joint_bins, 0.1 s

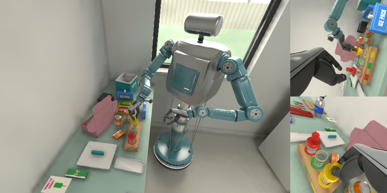R joints 33 21 -53 94 6 -72 73, 503 -100 135, 6 20 -98, 96 -27 1, 0, tips 16 35 124, 17 55 125, 7 44 63. L joints 1 46 -39 123 6 -17 -4, 398 117 209, 68 -17 -71, -29 83 -48, 6, tips 15 -32 124, 16 -62 125, 6 -44 74. Torso joints 455. Base. Camera 928 489 837, -54 -62 -57, -77 64 4

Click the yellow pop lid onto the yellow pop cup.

127 128 128 126 127 130 128 0 128 128 128 128 128 128 128 128 128 128 128 128 128 128 128 128 18 128 128 128 128 128 128 128 128 128 128 128 128 128
